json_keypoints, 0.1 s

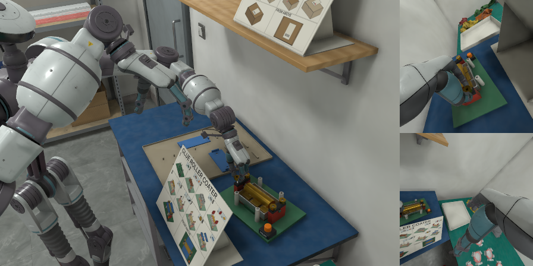R 637 -106 645, 0 0 -100, 100 0 0, 119, tips 21 -14 152, 30 130 154, 6 130 155. L 714 295 121, -1 -1 -100, -86 51 0, 8, tips 22 -37 154, 23 -77 155, 9 -55 79. Base. Camera 1058 -808 1118, -34 76 -56, 92 38 -6
{"right": {"points": [637.2, -106.4, 765.4, 567.3, -105.8, 645.6, 706.3, -105.9, 645.2], "thumb": [21.3, -13.6, 151.9], "index": [29.9, 129.6, 153.6], "middle": [5.7, 130.3, 154.5]}, "left": {"points": [714.6, 295.6, 240.5, 701.8, 302.1, 120.6, 726.2, 287.6, 120.5], "thumb": [21.7, -37.0, 153.7], "index": [23.5, -76.7, 155.0], "middle": [8.9, -55.0, 78.9]}, "base": [0.0, 0.0, 0.000]}

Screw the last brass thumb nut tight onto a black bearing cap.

{"right": {"points": [637.2, -106.3, 765.5, 567.3, -105.7, 645.7, 706.3, -105.8, 645.3]}, "left": {"points": [715.9, 293.8, 239.5, 706.6, 298.2, 119.5, 723.8, 287.9, 119.5], "thumb": [22.5, -47.5, 151.3], "index": [24.7, -67.0, 152.3], "middle": [8.9, -55.1, 78.8]}, "base": [-0.2, 0.0, 0.000]}
